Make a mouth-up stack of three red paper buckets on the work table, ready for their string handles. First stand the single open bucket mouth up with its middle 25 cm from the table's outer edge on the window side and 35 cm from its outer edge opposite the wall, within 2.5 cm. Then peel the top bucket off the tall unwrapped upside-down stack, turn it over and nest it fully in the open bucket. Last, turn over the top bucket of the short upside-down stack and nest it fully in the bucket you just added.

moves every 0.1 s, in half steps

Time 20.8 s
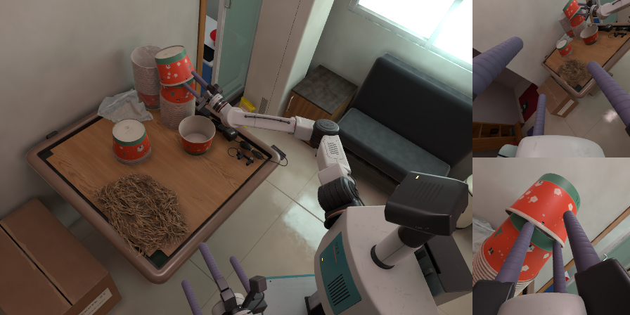C553 R486746535423472557522404483058e631757480 L512681313458525587587538531116e612685194

R501488499
R501492499
hold
hold
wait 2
R501490499501500504500
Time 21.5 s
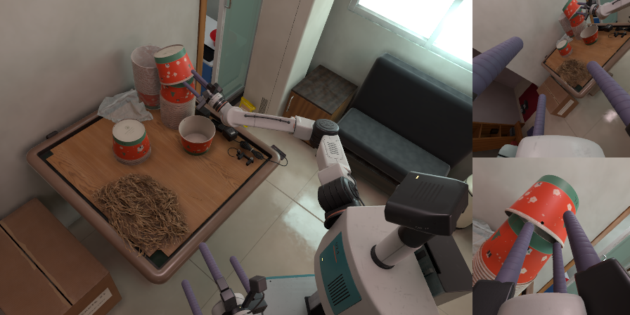C553 R485744535423471557523404483058e631757480 L512681313458525587587538531116e612685194

R501486499504500507500
R499486501507500507500
R496486504508502509488
R491488505509502513500e472500502
R488490508512500516480
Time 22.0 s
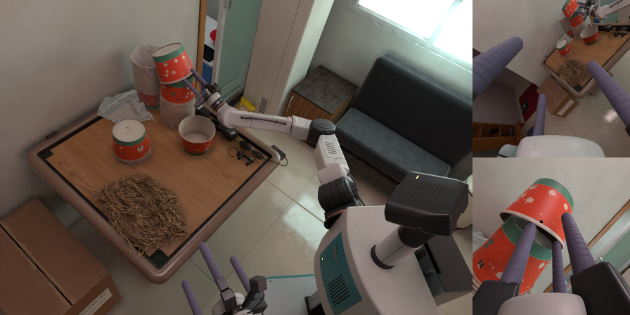C553 R484742536426463556529407478051e627757480 L512681313458525587587538531116e612685194

R488490508512500516500
R491490505512500516491
R494490503511500515500
R496486504509500513500
R500488503505500509500
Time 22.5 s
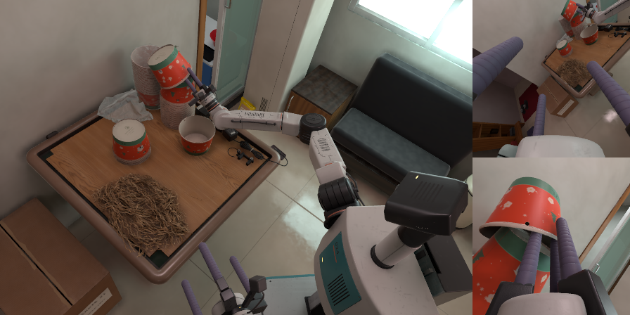C553 R481740538432447551542415468029e616751482 L512681313458525587587538531116e612685194

hold
hold
hold
hold
hold
